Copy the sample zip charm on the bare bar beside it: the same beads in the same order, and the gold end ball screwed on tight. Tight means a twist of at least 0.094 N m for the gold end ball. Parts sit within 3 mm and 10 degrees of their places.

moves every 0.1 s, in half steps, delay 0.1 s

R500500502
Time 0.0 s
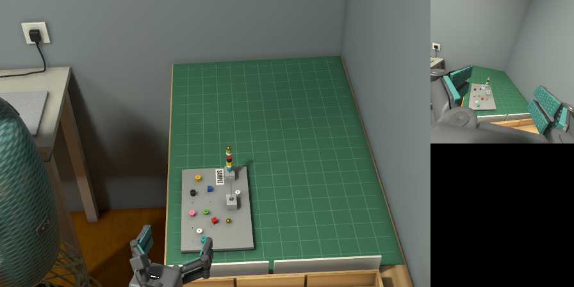C543 R471737436529507595596496471112e342716344

R502500502
R505498505
R509496512500504502500
R518496520499506504500
R524494530499508504500
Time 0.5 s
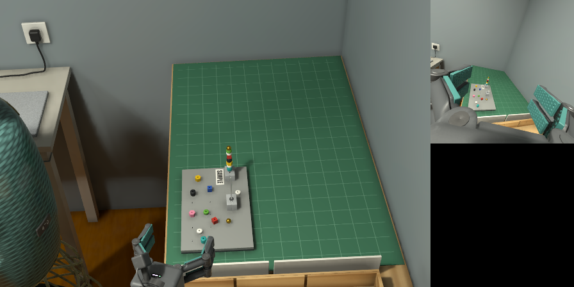C543 R472736437530507595595497470112e343715344

R529496535499510504500e523492507
R533496542499512506500e528490511
R538496548499514506500e533482516
R542496557498516508500e539480519
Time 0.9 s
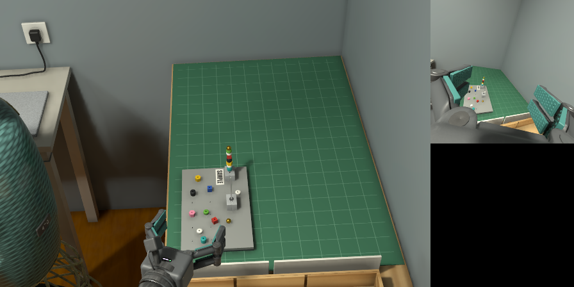C543 R478735445537509593593500463112e348712347

R545498564498518510500e543478520
R547502566498520510500
R548506570500522510500
R544512576497522512500
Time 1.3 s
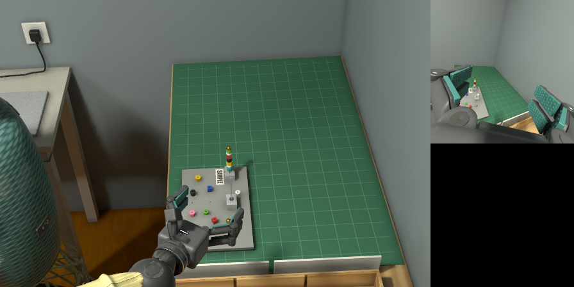C543 R489735458547513587587506452112e358707352

R541516579497522514500
R537520582497524514500
R532526583494524515500
R526532582494524517500
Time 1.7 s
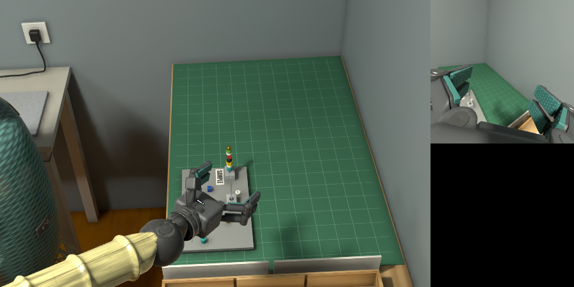C543 R498738475559520578577513438112e371702359

R520534583494526517500
R510540582492526517500
R503544579490524516500
R495546575490522516500e567494550
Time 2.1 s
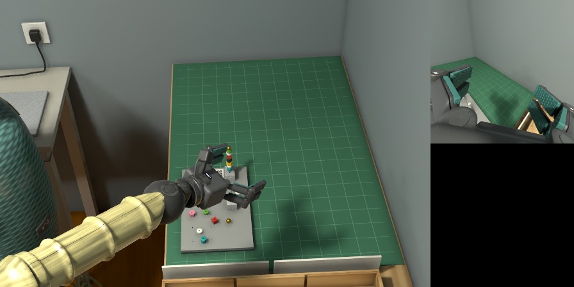C543 R503746493569532565562519424112e386699369

R486548571490522516500e565500550
R479550565488522516500e564502552
R474548560488520516500e560502553
R467546556486518515500e557502554
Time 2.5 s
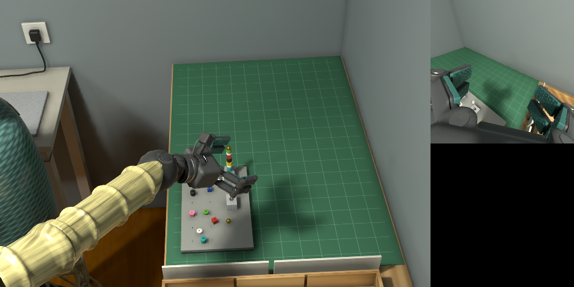C543 R501757509574545549546519413112e400698381

R462544549487518513500e554504553
R460540542487516511500e548504552
R459538538485514511500e546506549
R458534533485514511500e543508547
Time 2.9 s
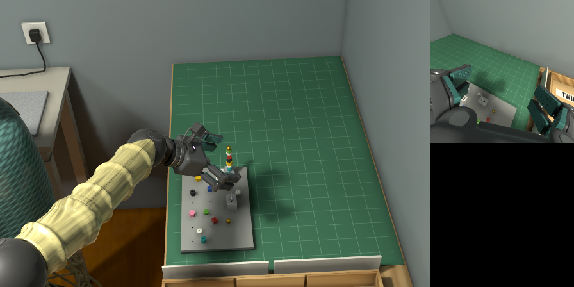C543 R493766519575557534532515406112e412699392

R461528528486512509500e537508543
R462524522488510508500e532508538
R465520519488510506500e529506533
R468518515490508506500e524506530
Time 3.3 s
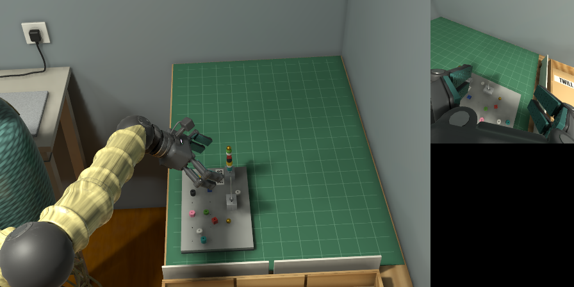C543 R484773526573565521522507403112e420701401

R473514510491506504500e519506523
R480510508493504503500e514504518
R487506505495502503500e509502512
R491502504e505502507
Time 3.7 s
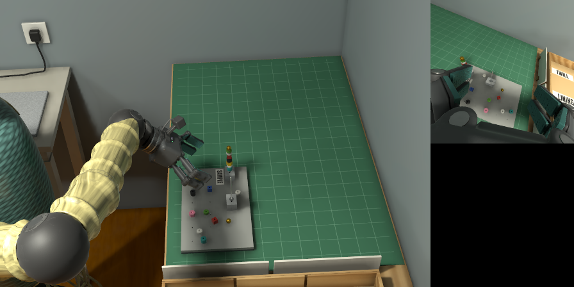C543 R478776528572569513517501401112e425702407

Re503502505
R500500502500502500500
R500500500
hold
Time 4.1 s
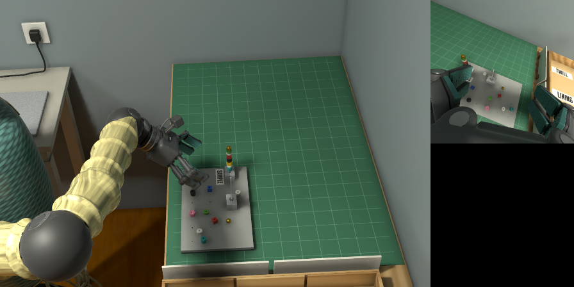C543 R477777529571569512516500401112e426702408

R500500498500500500460
R500516490500506500460
R501536480500512498460
R501556469500518498460
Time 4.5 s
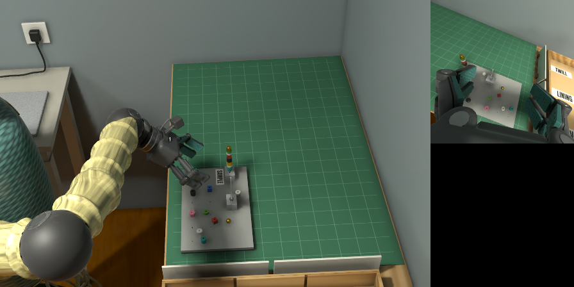C543 R477778528571569510514500401091e426703408

R501572459500524500460
R500578455500526500468
R500578455500526500500
R500578455500528500500
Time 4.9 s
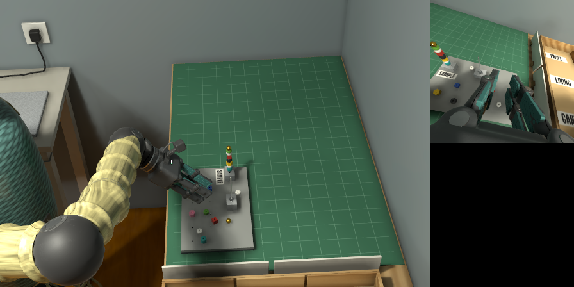C543 R477793519573569499498501400025e430708409

R500576455500528500500
R500566463498522500500
R500550471498516500500
R500528484500510502500
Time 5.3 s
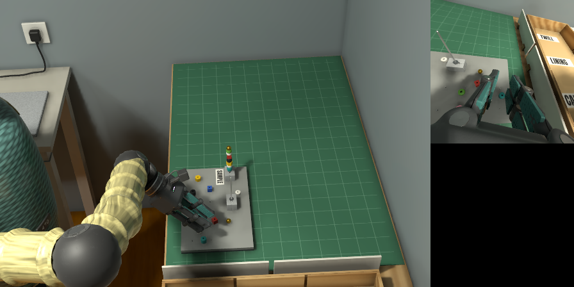C543 R477809510571569485479501402025e436716411

hold
hold
hold
R502514500
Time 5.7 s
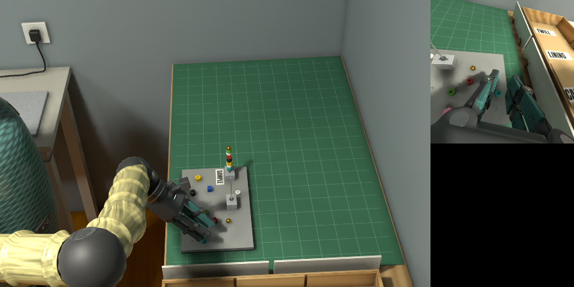C543 R477813507570569482474501403025e437718411

R507526497
R509526498
R506520499
R502512500
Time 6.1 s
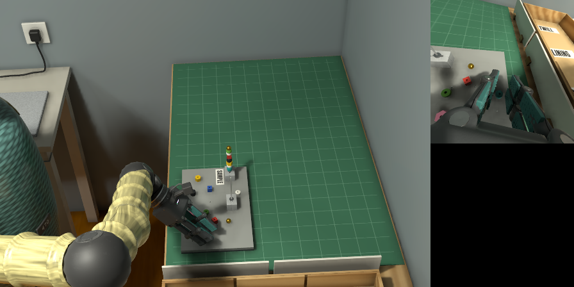C543 R479818507570569482474501403025e438721412

R500506500
hold
hold
hold
R500498500500500500486
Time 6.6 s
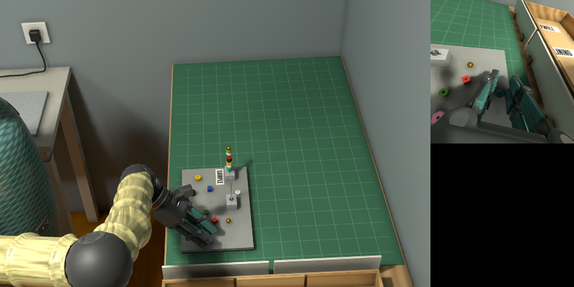C543 R479819507570569482474501403025e439722412

hold
R500500500
hold
R503488507
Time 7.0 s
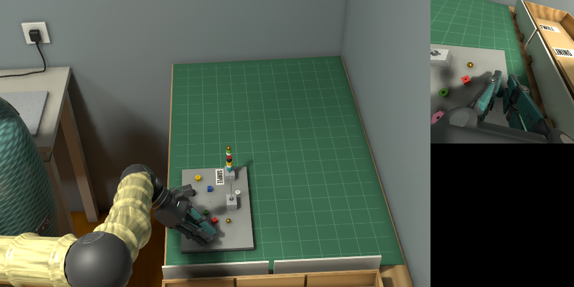C543 R479819507570569482474501403015e439722412

R506466518500498500500
R512446536500496500500
R522438556500496500500
R527438572500494500500
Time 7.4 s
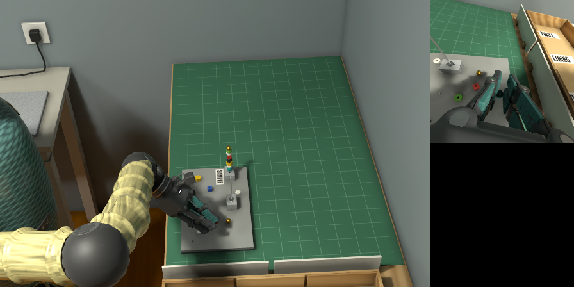C543 R481810513570569483476501403014e438718414

R529440580500494498500
R529442580500494498500
R531444581
R528452574500496500500
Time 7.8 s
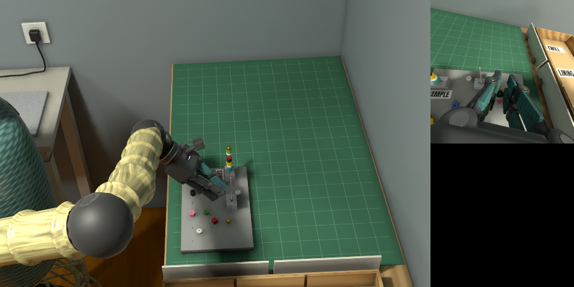C543 R488797530571569486480500402014e440712426

R521462560
R514476538502496498500
R507488516
hold
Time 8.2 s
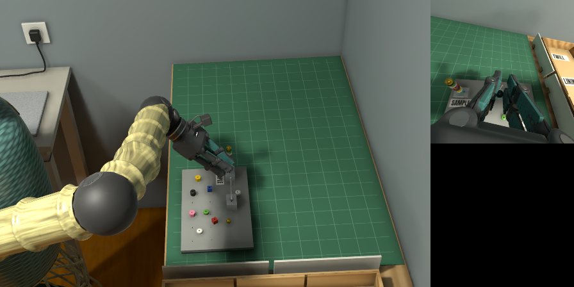C543 R492790541571569488482501402014e441710436

hold
hold
R512500494
R525500487
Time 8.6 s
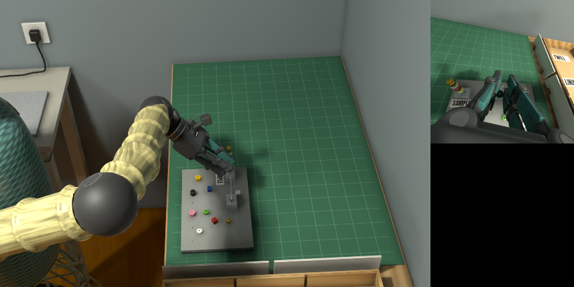C543 R492790541571569488483501402014e441710436

R528502486
R521502490
R513502495
R507504497
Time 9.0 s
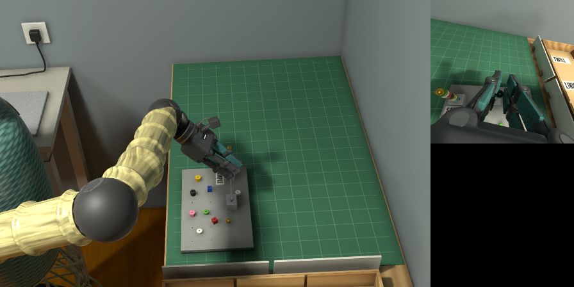C543 R497790539571569488482501402014e441711434

R500508500
R498510500
R500516500
R500524500
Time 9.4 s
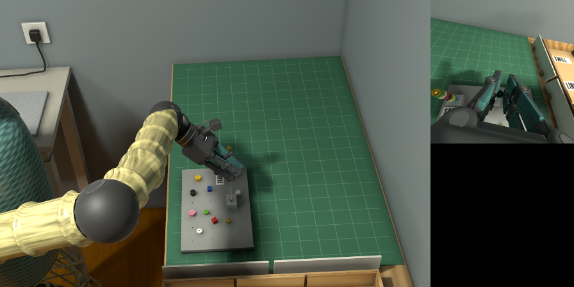C543 R498792539571569488482501402014e441712434

R500532500
R500536500
R500538502
R500540502
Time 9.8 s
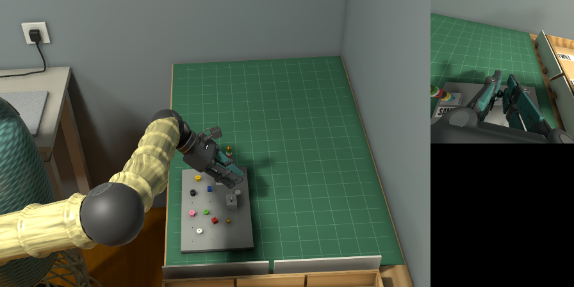C543 R498799539571569488482501402014e443715435

R500540500
R498538500
R498534500
R500530500
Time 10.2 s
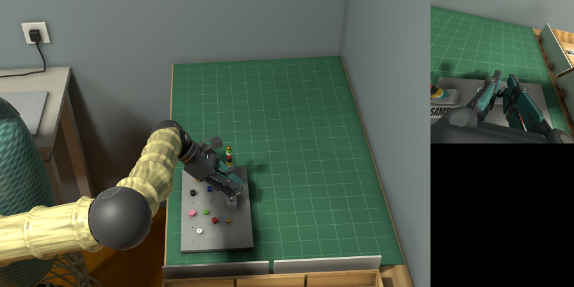C543 R498808539571569488482501402014e446720436

R500520500
R500512500
hold
hold
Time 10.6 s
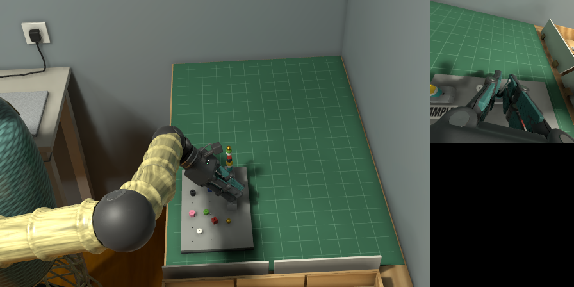C543 R498812539571569488482501402014e447722437

R500502500500500500510
hold
hold
hold
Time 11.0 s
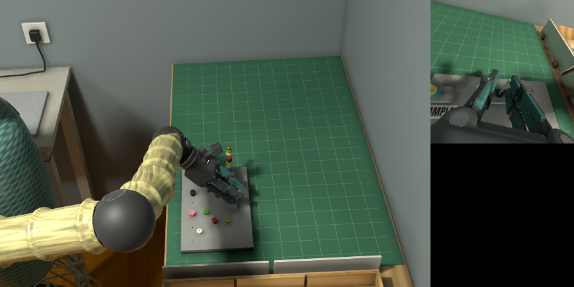C543 R498812539571569488482501402025e447722437

R496500501
R483498504500498500500
R470496505500496500500
R461496501500490500500
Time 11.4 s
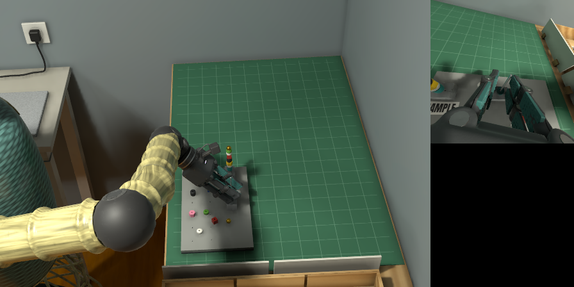C543 R496812539572569489484501401025e447722437

R460498497500486500500
R459500489500484500500
R459502480500486500500
R457502462500488502500
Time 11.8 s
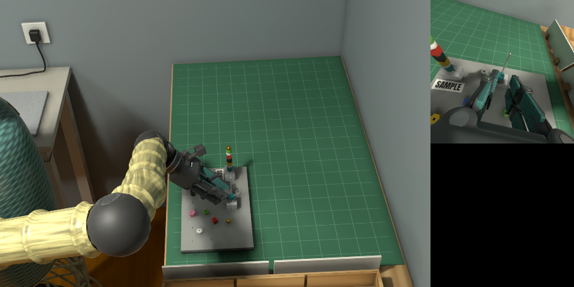C543 R486812538572569496494501400025e445720433

R456504443500490502500
R459504427500494500500
R466504423
R476502435
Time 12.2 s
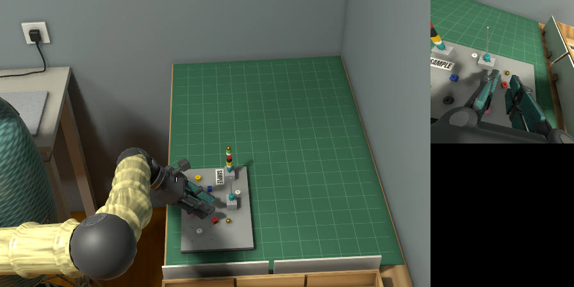C543 R477813524573569501500501400025e441719420

R484500451
R494500474498500502500
hold
R500500502
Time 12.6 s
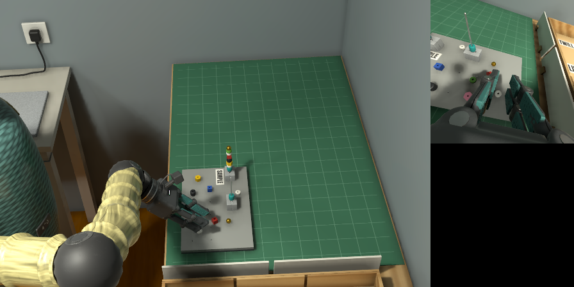C543 R474813515572569501500501400025e436718409

R500500502500500500500
hold
R500502500
R504514501
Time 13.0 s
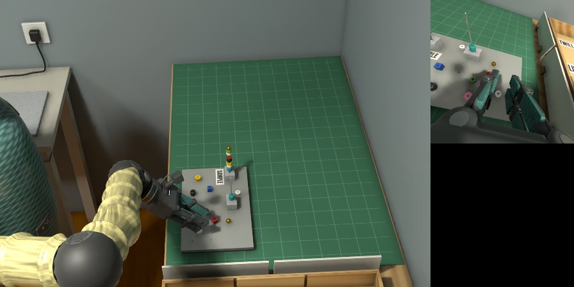C543 R474813516572569501500501400025e436718409

R508528500
R510528500
R506522499
R502512500
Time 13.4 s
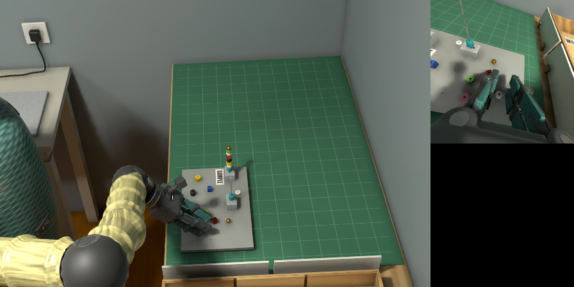C543 R476818515572569501500501400025e438721410

hold
hold
R500500500
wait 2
R500500502500500500486
hold
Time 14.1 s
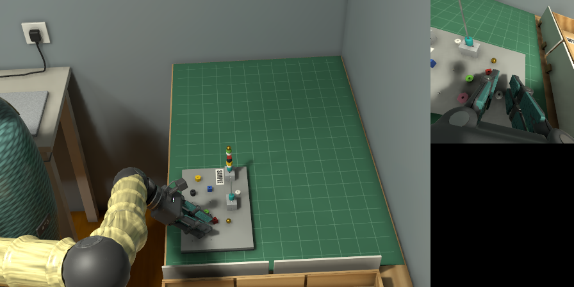C543 R476819515572569501500501400025e438723410

R500500500
hold
R503490503
R508470510
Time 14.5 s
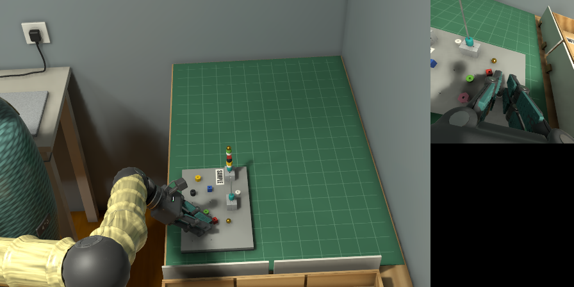C543 R476819516572569501500501400014e438722410

R515450524
R526438541
R535434553
R538438558
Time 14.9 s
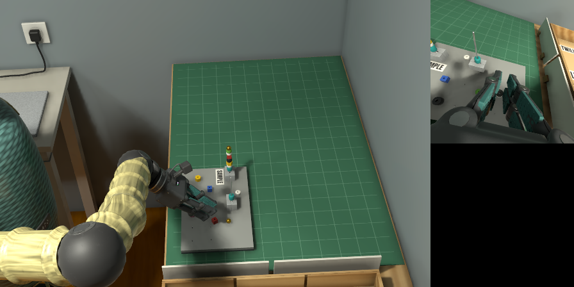C543 R481808522572569501500500400014e437717413

R540442560
R540442560
R537448556
R529460544
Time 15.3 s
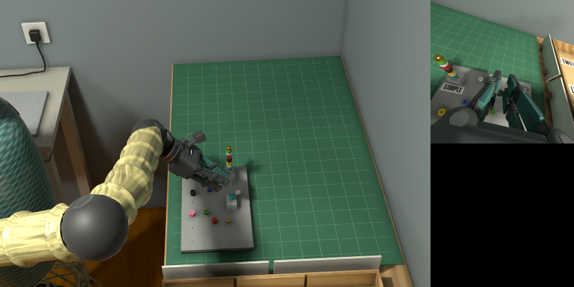C543 R489794535572569500500500400014e438710423

R517474526
R508488510
hold
hold
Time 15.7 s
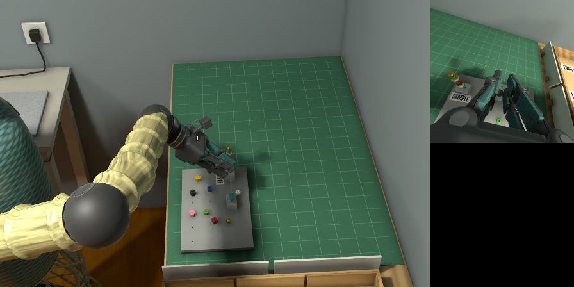C543 R493790540572569501500501400014e438708429

R509500498
R517500496
R522502495
R517502496
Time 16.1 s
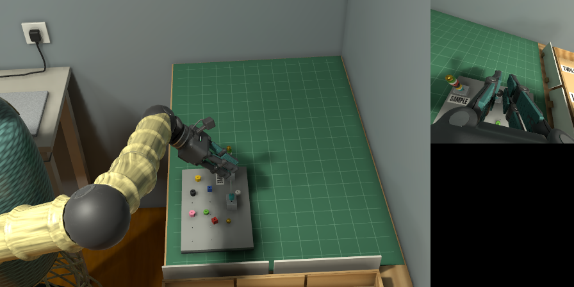C543 R495790540572569501500501400014e438709428

R509502498
R504504499
R502506500
R500508500
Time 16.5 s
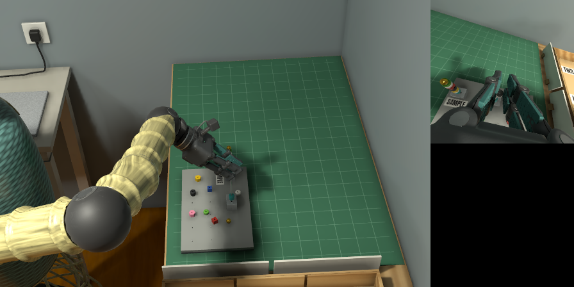C543 R497791539572569501500501400014e439710428

R498508500
R500508500
hold
hold
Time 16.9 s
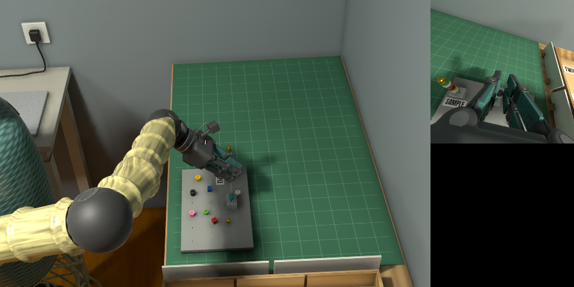C543 R497793539572569501500501400014e439711428

hold
R498510500
R498522500
R500532500
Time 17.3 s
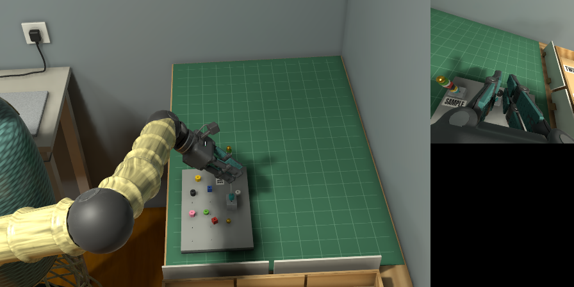C543 R497794539572569501500501400014e440711428

R500536500
R500538500
R500538500
R500534500
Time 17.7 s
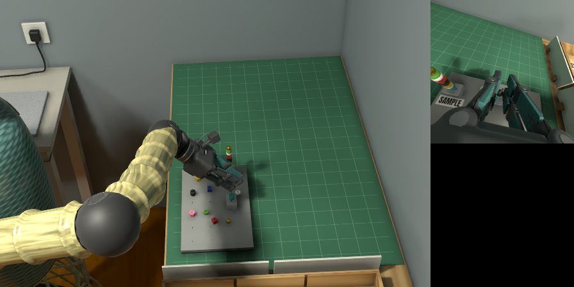C543 R497802539572569501500501400014e442715429

R500530500
R498522500
R498514500
R500506500
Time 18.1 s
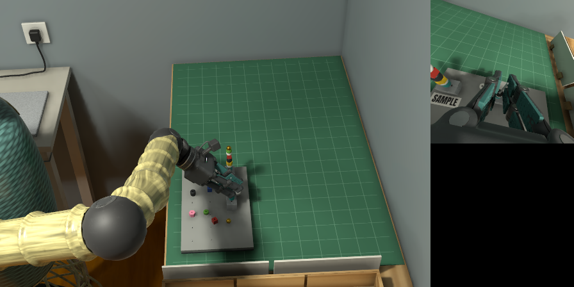C543 R497808539572569501500501400014e444719430

R500502500
hold
hold
R500502500498500500510
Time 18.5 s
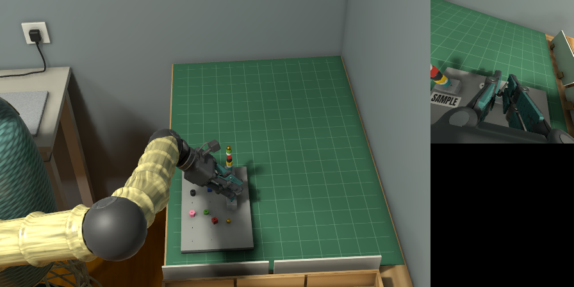C543 R497809539572569501500501400014e444719430

hold
hold
hold
R496498501
R477498501
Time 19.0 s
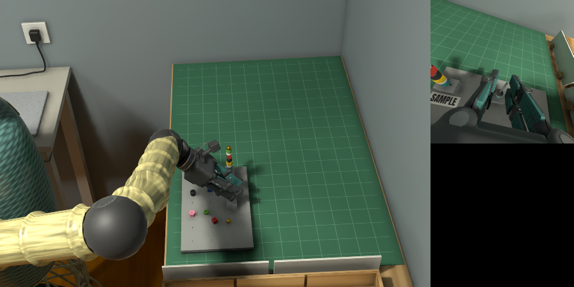C543 R497809539573569500500500400024e444719431

R455498500500498500500
R443502508500494500500
R437506523500488500500
R440512548500482500500
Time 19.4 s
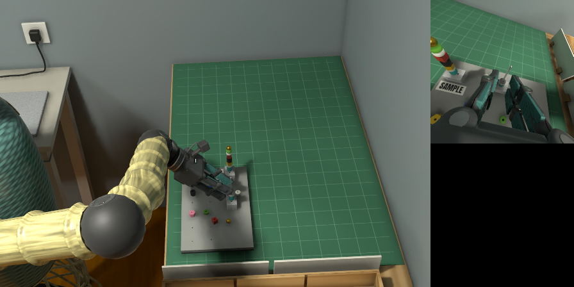C543 R489809539573569502503500400024e444718430

R444514567500474500500
R452514577500470500500
R460512577500470500500
R472508568502474500500
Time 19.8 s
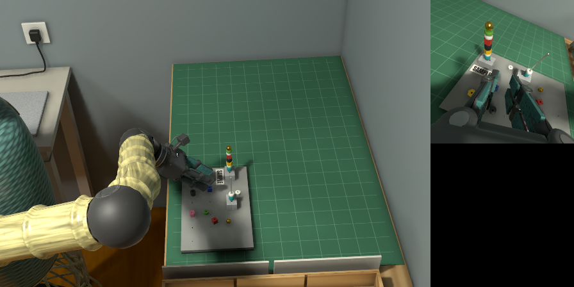C543 R476812553571569515521500402024e446719438

R480504551502480500500
R490502526
R498500508500496500500
hold
